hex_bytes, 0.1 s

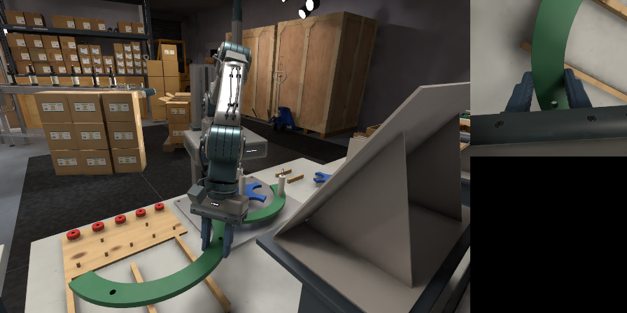R -34 363 399, -7 98 -19, -93 0 37, 38. Base. Camera 470, 1 36 93, 100 -2 0

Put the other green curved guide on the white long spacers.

80A7FE7AC800800800FFF800800800
